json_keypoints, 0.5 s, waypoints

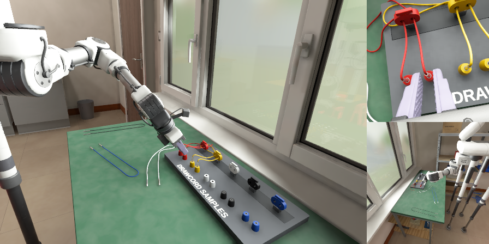R 676 -27 63, 55 -1 -84, -1 -100 0, 16. Base. Camera 323 -628 452, 47 80 -37, 87 -49 3
{"arm": {"points": [610.0, -26.2, 163.1, 675.8, -8.6, 62.7, 675.3, -45.0, 62.6]}, "base": [0.0, 0.0, 0.000]}

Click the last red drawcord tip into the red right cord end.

{"arm": {"points": [623.0, -26.2, 216.3, 670.4, -8.4, 106.0, 670.0, -44.8, 106.0]}}
